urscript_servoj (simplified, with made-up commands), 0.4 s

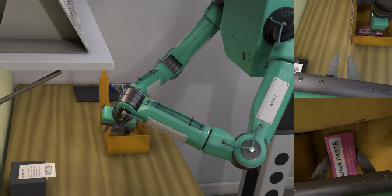R joints 30 15 -56 85 29 -88 50, 538 -55 16, 8 0 -100, 1 -100 0, 66. L joints 31 29 -33 93 65 -75 116, 629 136 184, 19 -59 -78, -97 0 -24, 20. Torso joints 868. Base. Camera 822 1290 862, -24 -87 -42, -97 22 9
right: servoj([0.5200, 0.2587, -0.9751, 1.4838, 0.4984, -1.5348, 0.8798])
right: rq_move(103)
left: servoj([0.5392, 0.5005, -0.5680, 1.6259, 1.1314, -1.3095, 2.0251])
left: rq_move(209)
set_torso([0.868])
set_base([0.000, 0.000, 0.0000])

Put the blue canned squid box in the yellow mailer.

right: servoj([0.5197, 0.2605, -0.9726, 1.4835, 0.4994, -1.5343, 0.8769])
